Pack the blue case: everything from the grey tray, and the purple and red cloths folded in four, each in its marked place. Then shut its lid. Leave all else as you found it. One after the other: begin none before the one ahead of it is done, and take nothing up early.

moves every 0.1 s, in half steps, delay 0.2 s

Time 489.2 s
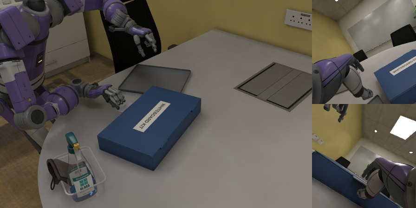C534 R450694539570559459551419470039t514520624i521573625m504574625r487574621e369681499 L484657588534586462427550547042t515492624i515414626m506456575r490460566e421625687

R488478507504498505500t500494500i500506500m500506500r500506500
R488478507502496506500t500499500i501500500m500501500r500500501
R491476505502496506500t500494500i500505500m500506500r500505500
R494476502504498505500t500499500i500501500m500501500r501500500
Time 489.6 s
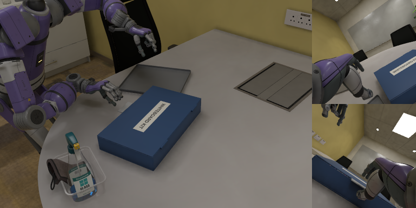C534 R447690541568562462554422469047t515516624i521578625m504578626r487579621e369681498 L484657587534586462427550547042t515492624i515414626m506456575r490460566e421625687

R496476501504498505500t500494500i500506500m500506500r500506500
R496476501t500499500i500501500m500501500r500501500
R497474500501498504500t500494500i500506500m500505500r500506500e496502501
R499474498502498506500t500499500i500501500m500501500r500501500
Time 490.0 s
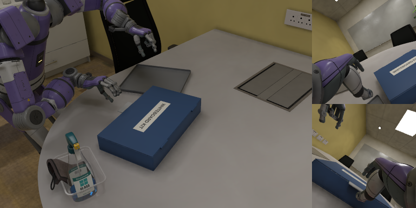C534 R446686542566566465558425469055t515512624i521582625m504582625r488582622e368681497 L484657587534586462427550547042t515492624i515414626m506456575r490460566e421625687

R499474498504498505500t500494500i500506500m500506500r500506500
R499474498503498503500t500497500i500501500m500501500r500501500
R499478498503498503500t500494500i500506500m500506500r500506500
R500482500501498504500t500490500i500510500m500510500r500510500e498504507
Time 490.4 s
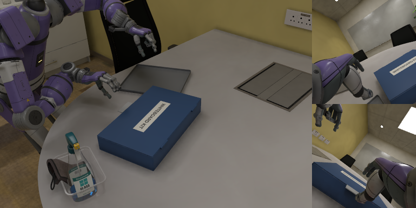C534 R445680542564569467561427469063t515508625i521586626m504586625r488586622e368681498 L484657587534586462427550547042t515492624i515414626m506456575r490460566e421625687

R500492500t500490500i500510500m500511500r500511500
hold
hold
R500500500
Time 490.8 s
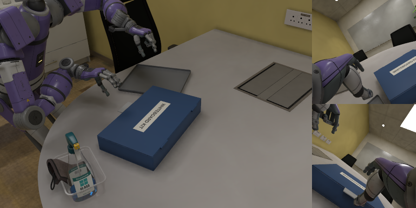C534 R445677542563571468564430469084t515498625i521596626m504596626r488597622e368681498 L484657588534586462427550547042t515492624i515414626m506456575r490460566e421625687

hold
B495499500
B483496500
B467491500
B454488500
